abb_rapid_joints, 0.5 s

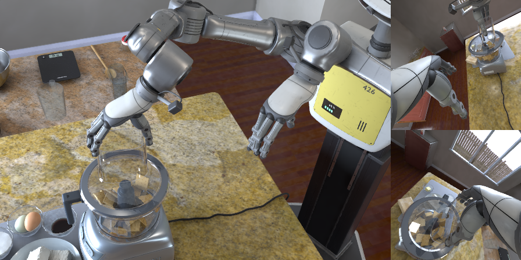R joints 99 52 -64 66 -115 93 -118, 768 -231 388, 3 1 -100, 85 -52 2, 104, tips 9 -7 133, 26 117 132, 7 119 134, -11 117 130. L joints 117 50 -68 122 90 -94 98, 527 0 440, 0 0 -100, -100 0 0, 104, tips 9 10 133, 25 -112 135, 7 -113 135, -11 -113 131. Torso joints 782. Camera 1173 376 1157, -52 -49 -70, -72 70 4
T_ROB_R: MoveAbsJ [99.1,52.4,-64.4,65.6,-115.2,93.4,-118.5], vmax, fine, tool0;
T_ROB_R: g_MoveTo 103.7;
T_ROB_R: Set_thumb [9.2,-7.3,132.8];
T_ROB_R: Set_index [26.1,116.7,131.5];
T_ROB_R: Set_middle [7.4,119.1,134.2];
T_ROB_R: Set_ring [-10.5,116.6,130.5];
T_ROB_L: MoveAbsJ [116.8,50.0,-68.5,121.8,90.1,-94.4,97.8], vmax, fine, tool0;
T_ROB_L: g_MoveTo 103.7;
T_ROB_L: Set_thumb [8.8,9.9,133.1];
T_ROB_L: Set_index [24.9,-112.5,134.8];
T_ROB_L: Set_middle [6.5,-112.5,135.3];
T_ROB_L: Set_ring [-11.4,-113.2,131.3];
Set_torso [782.5];

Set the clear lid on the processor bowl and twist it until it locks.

T_ROB_R: MoveAbsJ [100.3,50.7,-66.0,65.1,-117.1,97.4,-111.0], vmax, fine, tool0;
T_ROB_R: g_MoveTo 94.3;
T_ROB_R: Set_thumb [3.1,29.2,131.8];
T_ROB_R: Set_index [19.8,91.4,135.7];
T_ROB_R: Set_middle [7.2,90.6,136.0];
T_ROB_R: Set_ring [-5.2,98.3,133.6];
T_ROB_L: MoveAbsJ [116.8,50.1,-68.4,121.8,90.2,-94.4,97.7], vmax, fine, tool0;
